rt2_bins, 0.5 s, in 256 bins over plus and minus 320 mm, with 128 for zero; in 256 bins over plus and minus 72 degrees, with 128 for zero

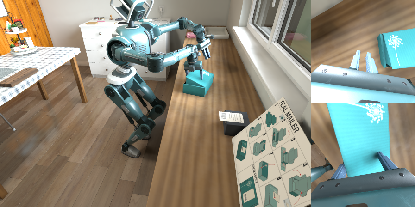R 491 -32 96, 15 18 -97, 99 -5 15, 83. L 531 202 161, 42 -2 -91, -43 -89 -18, 18. Base. Camera 705 -1235 694, -32 76 -56, 93 37 -4

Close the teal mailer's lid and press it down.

0 124 128 127 128 133 128 3 128 128 128 128 128 128 213 128 128 128
